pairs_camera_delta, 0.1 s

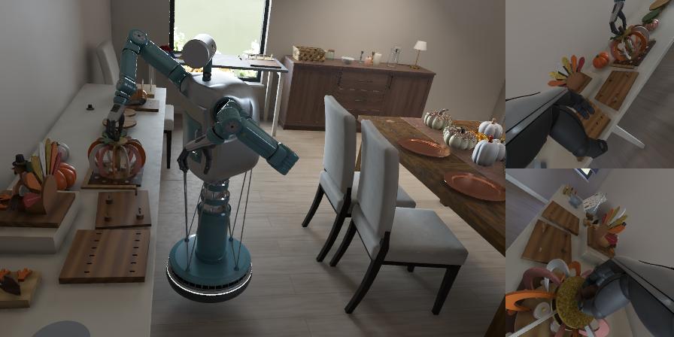R -599 -144 1785, -10 89 43, -34 38 -86, 19, tips 15 29 124, 23 64 125, 6 63 126. L -194 3 1384, -11 89 43, 99 13 -2, 52, tips 15 -13 124, 24 -80 126, 7 -80 126. Base. Camera 907, 11 -89 -43

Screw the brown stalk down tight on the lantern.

R: position x=+1 y=+0 z=+0 rotation rx=-2.4 ry=+20.1 rz=+9.8 grip=-15 thumb thumb_x=+2 thumb_y=+11 thumb_z=-3 index index_x=-1 index_y=-5 index_z=-1 middle middle_x=+0 middle_y=-6 middle_z=-2 | L: position x=+0 y=+0 z=+0 grip=+1 thumb thumb_x=+0 thumb_y=+0 thumb_z=+0 index index_x=+0 index_y=+0 index_z=+0 | base forward=+0 left=+0 turn_left=+0.0
